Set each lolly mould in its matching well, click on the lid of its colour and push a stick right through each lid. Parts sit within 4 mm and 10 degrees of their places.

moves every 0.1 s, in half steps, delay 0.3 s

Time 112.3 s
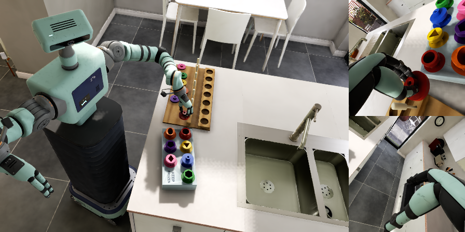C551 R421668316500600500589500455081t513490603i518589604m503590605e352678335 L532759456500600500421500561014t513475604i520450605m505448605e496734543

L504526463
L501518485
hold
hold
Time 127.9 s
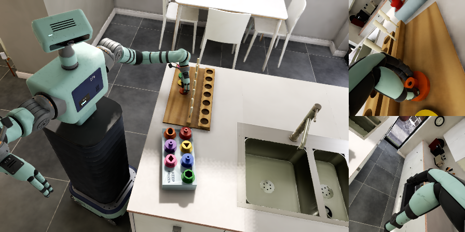C551 R421668316500600500589500455081t513490603i518589604m503590605e352678335 L536785529500600500463500593023t513479604i520443605m505443605e459754559

Lt500498499i499501499m500501499
Lt501492498i499503499m500503498
Lt501486496i499504498m500504497
Lt501486496i499506498m500506497
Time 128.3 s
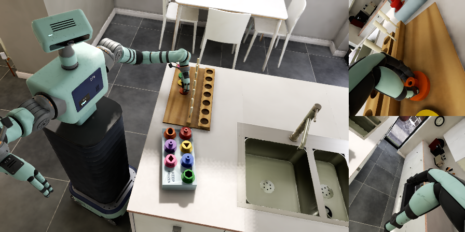C551 R421668316500600500589500455081t513490603i518589604m503590605e352678335 L536785529500600500464500593017t513477605i521448606m505448606e460754559

L499492502
L498464499
L498434493500498500500
L494418475500496500500e509468522
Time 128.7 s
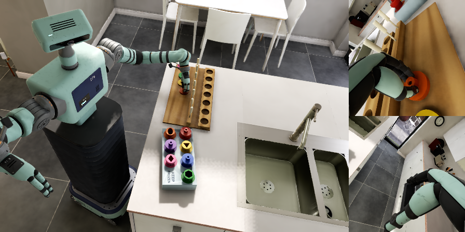C551 R421668316500600500589500455081t513490603i518589604m503590605e352678335 L536785529500600500464500593015t513476604i520448605m505448605e460754559

L487418451500494500500
L481440424500490500500
L478466404498488499500e513502494
L476482397498486499500e517512482
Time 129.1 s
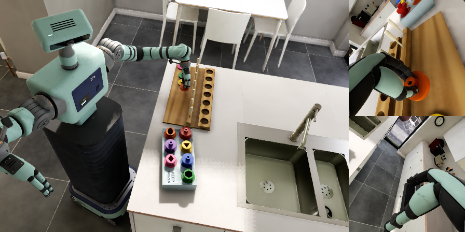C551 R421668316500600500589500455081t513490603i518589604m503590605e352678335 L535773526500600500463500593015t513475604i520448605m506448605e461749563

L476488395497486501500e522512478
L476490395497486501500e530510474
L475490394498486499500e538512469
L475490394498486499500e544510462
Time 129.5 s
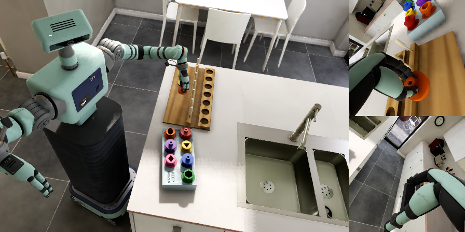C551 R421668316500600500589500455081t513490603i518589604m503590605e352678335 L531765507500600501455499589015t513475604i520448605m506448605e464747562

L476488395498486499500e551510454
L476488395498486499500e555510443
L475490394498486499500e558510433
L475488394498488499500e558508422
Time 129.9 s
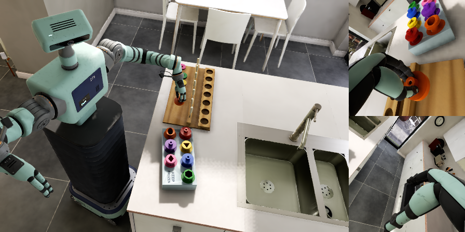C551 R421668316500600500589500455081t513490603i518589604m503590605e352678335 L525763484500600501445499584015t513475604i520448605m506448605e473749556

L475488394498488499500e555510411
L476488397497486501500e548508407
L475494405497488501500e538508407
L480508428498490499500e516514429
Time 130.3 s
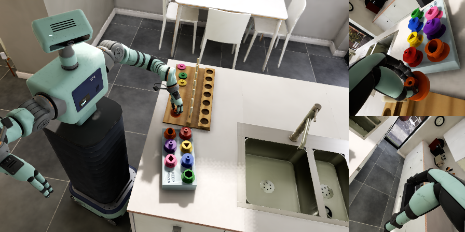C551 R421668316500600500589500455081t513490603i518589604m503590605e352678335 L520761461500600501437499578015t513475604i520448605m506448605e485750541

L486520453498494499500
L492514480
L497504497
hold
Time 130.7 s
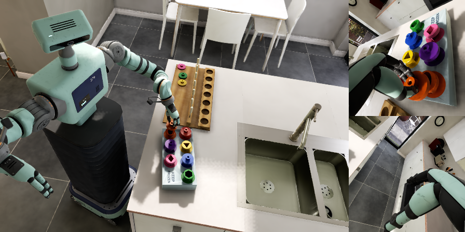C551 R421669316500600500589500455081t513490603i518589604m503590605e352678335 L515761440500600501430500571015t513475604i520448605m506448605e493752522

hold
hold
hold
L499504504
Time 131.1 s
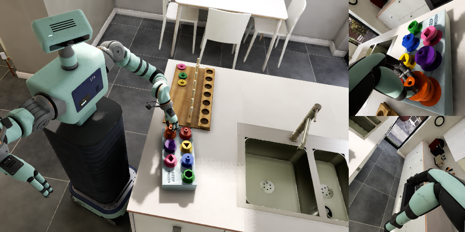C551 R421668316500600500589500455081t513490603i518589604m503590605e352678335 L515764437500600500429500571015t513475604i520448605m506448605e493754520

L498512506
L498516506
L499518504
L499518504
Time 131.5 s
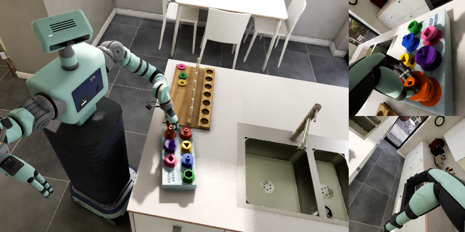C551 R421668316500600500589500455081t513490603i518589604m503590605e352678335 L515764437500600500429500571015t513475604i520448605m506448605e492754520

L499518504
L497520501
L497524501
L501524504
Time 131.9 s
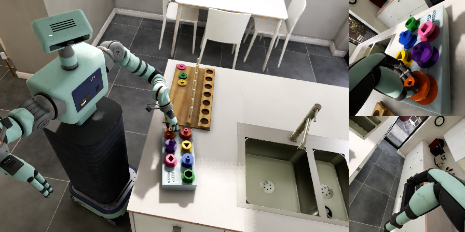C551 R421668316500600500589500455081t513490603i518589604m503590605e352678335 L515768438500600500429500571015t513475604i520448605m506448605e490756521

hold
L501524503
hold
L501522503t501491498i499505499m500505499
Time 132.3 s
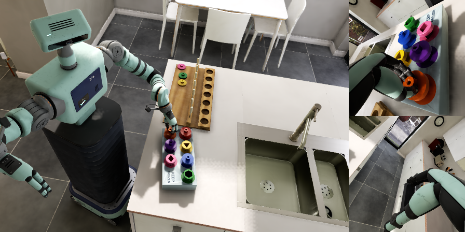C551 R420668316500600500589500455081t513490603i518589604m503590605e351678335 L514769438501600499429501571015t512475604i520448605m506448604e489757521

L501512503t500497500i500502500m500502500
L501502503t500501500i500499500m500499500
L501500503t500501500i500498500
L501494503t500502500i500497500m500498500
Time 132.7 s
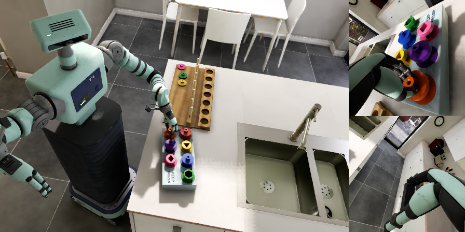C551 R420668316500600500589500455081t513490603i518589604m503590605e352678335 L514769438501600499429501571015t512476604i520449605m506448604e489757522

L499466504t500502500i500497500m500497500
L498436512500498500500t500506500i500493500m500492500
L504428537500492500500i500493500e525466513
L509436566500488500500m500494501
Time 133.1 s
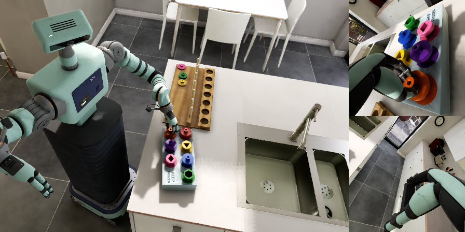C551 R421668316500600500589500455081t513490603i518589604m503590605e352678335 L515769438500600500429500571018t512478604i520447605m506447604e490756521

L514464589500484500500
L518494603500480500500t501501501e469488585
L518506609500480500500i500499500e452498587
L516510609500480500500e444498584
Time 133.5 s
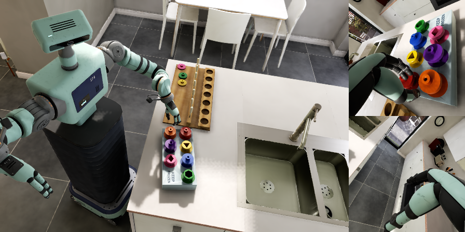C551 R421668315500600500589500455081t513490603i518589604m503590605e352678335 L516755445500600500426500567031t512483604i520440605m506439604e495749525

L517510607503480499500e439496581
L519510606503480499500e436494571
L519510606502478501500e430496563
L517512607502478501500e427500553
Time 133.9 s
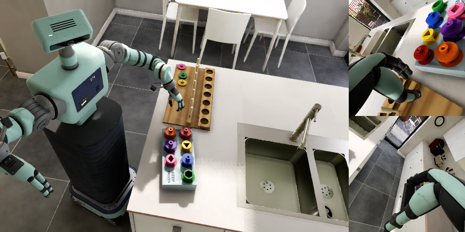C551 R421668316500600500589500455081t513490603i518589604m503590605e352678335 L520756467500600499417500555033t513484605i520438605m506438605e486748544

L517510607502480501500e430502546
L518510608500480500500e431504536
L518512608501480498500e433506528
L518512608503478499500e440506520
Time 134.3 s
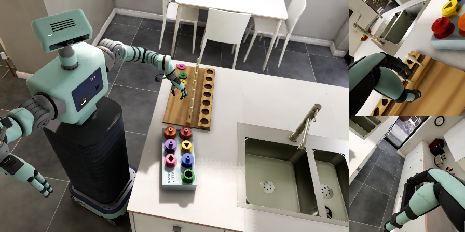C551 R421668316500600500589500455081t513490603i518589604m503590605e351678335 L524758490500600500409500542033t513484605i520438605m506438605e470747558

L518512608502478501500e449506514
L518510608502478501500e454506510
L518512608503480499500e462506506
L517514605503480499500e467506504
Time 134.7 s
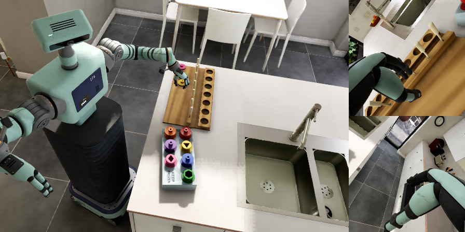C551 R421668316500600500589500455081t513490603i518589604m503590605e352678335 L528761513500600499404500528033t513484605i520438605m506438605e456749565

L515526594502482501500e473512497
L512540576502484501500
L508550551503490499500
L504552527501494498500
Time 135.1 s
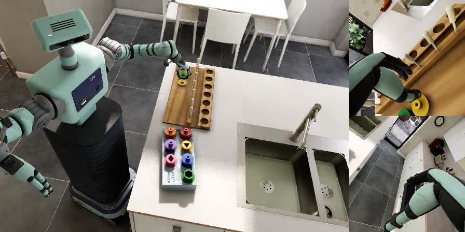C551 R421668316500600500589500455081t513490603i518589604m503590605e352678335 L532763536500600500401500513033t513484605i520438605m506438605e448750566

L501534509
L501510503
L500498500502500501500
L500498500
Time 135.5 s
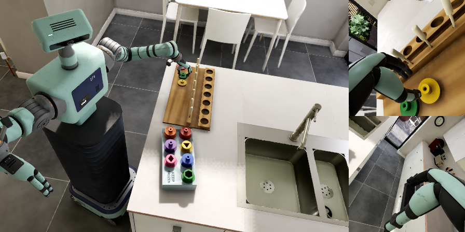C551 R421668316500600500589500455081t513490603i518589604m503590605e352678335 L534773547500600499400500505033t513484605i520438605m506438605e443754563

L500502500
L498518499
L495534496
L495542496
